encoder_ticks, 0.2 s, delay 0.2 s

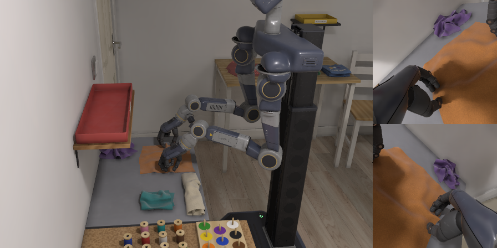R joints 31 -6 -39 105 -5 -61 3, 445 -133 16, 5 1 -100, 99 10 5, 24, tips 15 30 124, 24 69 126, 6 69 125, -10 40 66, -21 39 60. L joints -17 -1 -5 102 -11 -63 18, 447 80 15, 5 -1 -100, -99 11 -5, 20, tips 15 -33 123, 23 -68 125, 6 -67 125, -10 -41 61, -21 -40 56. Torso joints 580. Base. Camera 524 1514 942, -9 -89 -44, -100 10 0
2398,1985,1600,3240,1989,1355,2078,24,15,30,124,24,69,126,6,69,125,-10,40,66,-21,39,60,1853,2037,1989,3205,1919,1335,2249,20,15,-33,123,23,-68,125,6,-67,125,-10,-41,61,-21,-40,56,580,0,0,2048

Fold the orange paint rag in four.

2398,1983,1601,3235,1988,1359,2076,26,15,29,124,24,65,125,6,66,125,-10,40,66,-21,39,60,1854,2035,1989,3199,1918,1341,2249,22,15,-30,124,23,-67,125,6,-65,125,-10,-40,66,-21,-39,60,579,0,0,2048
